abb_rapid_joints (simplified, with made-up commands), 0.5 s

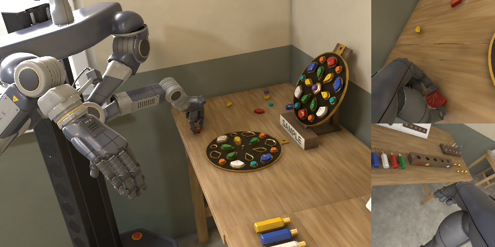R joints 69 85 -50 100 74 -97 22, 478 -350 313, 0 0 -100, 100 0 0, 96, tips 15 -12 123, 21 106 124, 4 106 125, -13 107 122, -28 104 102. L joints -85 59 134 134 -58 -54 33, 226 333 16, 0 1 -100, 0 -100 -1, 17, tips 15 -23 124, 15 -66 126, 6 -44 74, -10 -40 66, -21 -39 59. Torso joints 527. Base. Camera 969 -790 752, -51 72 -47, 84 52 -12
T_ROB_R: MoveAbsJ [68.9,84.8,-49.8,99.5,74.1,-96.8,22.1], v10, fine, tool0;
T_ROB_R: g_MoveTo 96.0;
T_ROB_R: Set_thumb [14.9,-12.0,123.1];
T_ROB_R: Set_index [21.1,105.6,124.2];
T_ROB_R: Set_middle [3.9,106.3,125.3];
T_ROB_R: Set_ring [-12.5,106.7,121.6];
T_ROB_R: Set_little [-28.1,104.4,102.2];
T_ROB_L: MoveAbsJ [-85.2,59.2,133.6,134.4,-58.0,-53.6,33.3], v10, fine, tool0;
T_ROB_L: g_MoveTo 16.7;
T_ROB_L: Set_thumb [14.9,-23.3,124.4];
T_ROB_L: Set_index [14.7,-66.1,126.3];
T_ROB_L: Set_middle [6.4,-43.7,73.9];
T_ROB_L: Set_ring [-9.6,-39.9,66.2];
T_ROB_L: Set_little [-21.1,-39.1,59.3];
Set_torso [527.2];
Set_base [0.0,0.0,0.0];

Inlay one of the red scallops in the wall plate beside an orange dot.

T_ROB_R: MoveAbsJ [68.9,84.9,-49.7,99.4,74.3,-96.9,22.0], v10, fine, tool0;
T_ROB_L: MoveAbsJ [-85.2,64.7,120.9,135.2,-72.6,-57.7,37.6], v150, fine, tool0;
T_ROB_L: g_MoveTo 0.0;
T_ROB_L: Set_thumb [16.9,-42.3,119.4];
T_ROB_L: Set_index [17.7,-49.1,120.3];
T_ROB_L: Set_middle [6.5,-43.9,68.5];
T_ROB_L: Set_ring [-9.6,-39.9,61.6];
T_ROB_L: Set_little [-20.1,-40.2,55.2];
Set_torso [526.2];
Set_base [0.1,-0.1,0.0];
